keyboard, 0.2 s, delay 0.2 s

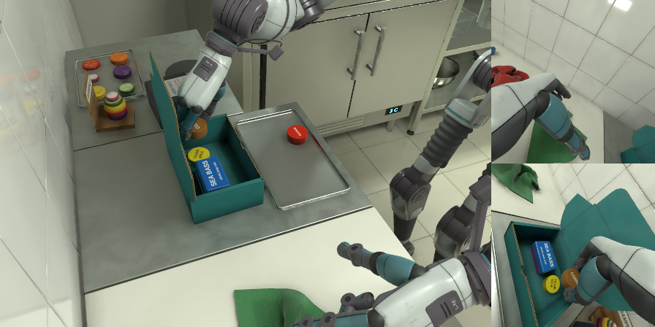R -112 558 676, -25 96 15, -53 0 -85, 27, tips 21 25 153, 23 89 155, 9 56 79. L 102 502 265, -70 54 47, 55 -1 83, 83, tips 21 14 152, 22 -125 154, 8 -54 93. Base. Camera 670, -1 71 71, 100 1 0

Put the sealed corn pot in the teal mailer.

R> f19 w1 x16
